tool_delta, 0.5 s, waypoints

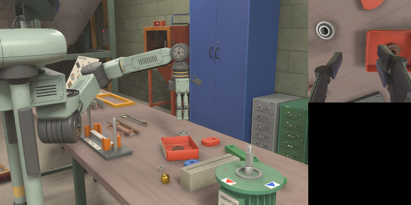R 99 339 1232, 0 100 -1, 13 -1 -99, 59. Base. Camera 469, -1 23 97, 100 2 0

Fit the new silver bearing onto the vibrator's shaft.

R526412539501500500500 B499500500
